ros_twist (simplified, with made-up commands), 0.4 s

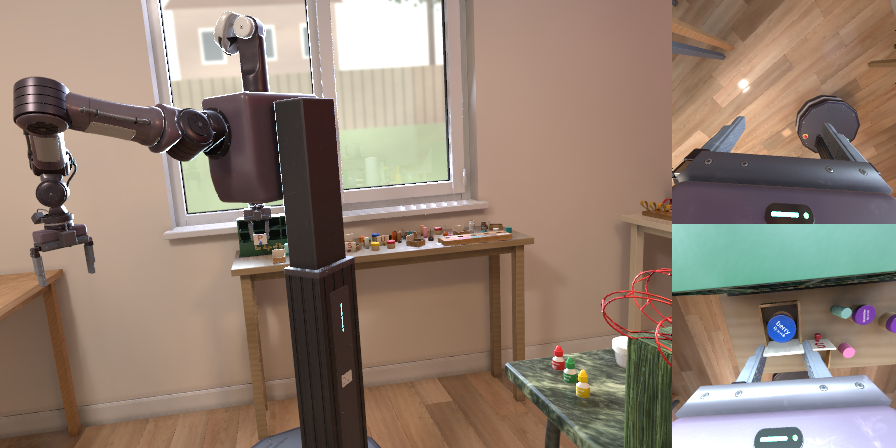R 541 -439 97, -1 0 -100, -73 -69 0, 51. L 372 411 189, 0 0 -100, 0 -100 0, 110. Base. Camera -892 980 481, 58 -79 -17, -81 -58 -7

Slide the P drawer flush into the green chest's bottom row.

right_twist: {linear: {x: 0.009, y: -0.011, z: 0.002}, angular: {x: -0.01, y: -0.01, z: -0.01}}
right_gripper: {position: 0.043}
left_twist: {linear: {x: 0.001, y: 0.000, z: 0.000}, angular: {x: 0.00, y: 0.00, z: 0.00}}
left_gripper: {position: 0.110}
cmd_vel: {linear: {x: 0.000, y: 0.000}, angular: {z: 0.000}}
